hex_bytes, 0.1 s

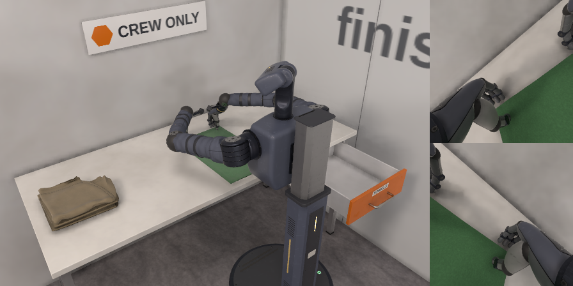R -48 1058 1955, 3 100 -4, -60 5 80, 34, tips 15 22 124, 21 71 125, 4 71 125, -12 72 122, -28 74 109. L -224 1057 1831, 3 100 -5, 55 -5 -83, 33, tips 15 -23 124, 21 -71 125, 4 -71 125, -13 -72 122, -28 -74 109. Base. Camera 1877, -2 51 86, 100 4 0

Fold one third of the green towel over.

8087FE811800800800A78800800800800800800800800800800800800800800800801800814800800800A5B800800800800800800800800800800800800800800800800800800
